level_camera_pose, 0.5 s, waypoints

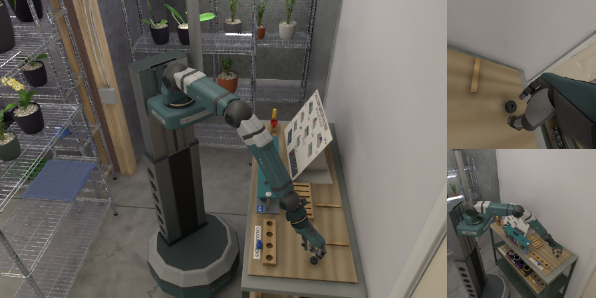R 298 1171 812, 2 100 -1, 69 -2 -72, 28, tips 15 17 124, 15 76 125, 6 44 74. Base. Camera 1236, -2 63 77, 100 3 0
R575793453502600499569498428028t500500500i500500500m500500500 B500500500

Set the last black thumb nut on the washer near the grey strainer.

R577799451502600498569498428028
